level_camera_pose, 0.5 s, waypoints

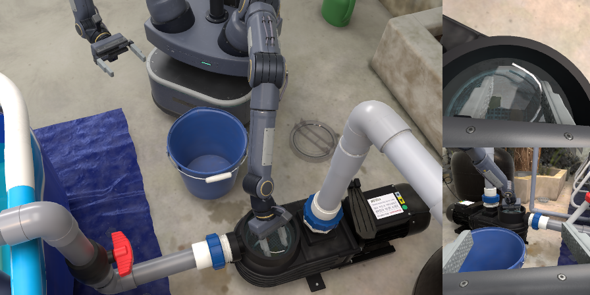R -307 908 931, 66 8 -75, -74 -12 -67, 110. L 156 1170 424, 27 81 -52, -81 -11 -58, 55. Camera 1393, -1 83 56, 100 1 0
R423727483566508425426488433110 L539793356527581448419489442055

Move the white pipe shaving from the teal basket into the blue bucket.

L540789356535564431415490448046
